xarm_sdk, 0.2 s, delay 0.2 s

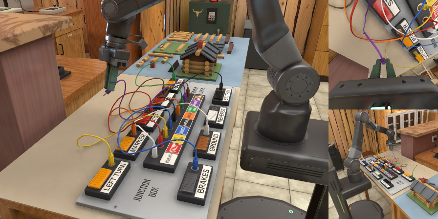R 592 119 175, 13 27 -96, -78 63 7, 13. Base. Camera 181 868 532, 26 -85 -46, -95 -30 0
arm.set_servo_cartesian([591.9, 119.1, 175.1, 175.7, 16.6, -130.2])
arm.set_gripper_position(104)
base.move(0.0, 0.0, 0.0)

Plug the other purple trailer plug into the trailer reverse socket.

arm.set_servo_cartesian([501.8, 54.6, 187.3, 175.3, -2.4, -131.3])
arm.set_gripper_position(2)
base.move(-0.1, 0.0, 0.0)
